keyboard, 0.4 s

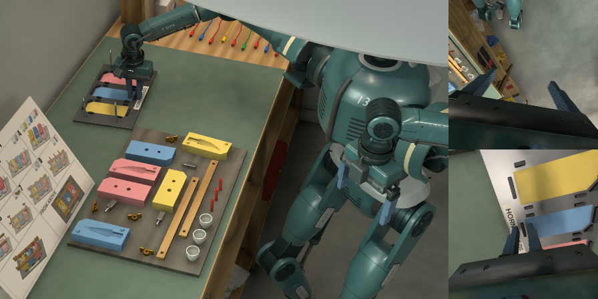R -229 1312 1723, 0 100 0, -98 0 18, 18. L 313 991 976, 0 100 0, 59 0 -81, 110. Base. Camera 1336, 2 66 75, 100 -4 0

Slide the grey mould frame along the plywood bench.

R> d1 w4 x17
